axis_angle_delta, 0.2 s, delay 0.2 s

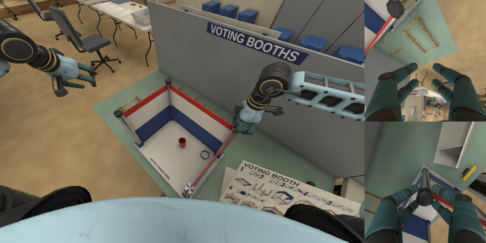R 395 -206 365, 0 0 -100, -99 11 0, 25, tips 18 -20 131, 19 21 131, -19 21 131, -19 -21 131. L 486 399 482, 52 8 -85, -23 97 -5, 28, tips 18 22 131, 19 -22 132, -19 -22 131, -19 22 131. Base. Camera 124 6 783, 55 4 -83, 7 -100 0

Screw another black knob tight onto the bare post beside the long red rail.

right position: 0.0 0.0 0.0; rotation: 0.00 0.00 1.00 58.0; gripper: 2.5; thumb: 0.0 -0.1 0.0; index: 0.0 0.0 0.0; middle: 0.0 0.0 0.0; ring: 0.0 0.0 0.0
left position: 0.0 0.0 0.0; gripper: 2.8; thumb: 0.0 0.1 0.0; index: 0.0 0.0 0.0; middle: 0.0 0.0 0.0; ring: 0.0 0.0 0.0
base: 0.0 0.0 0.0
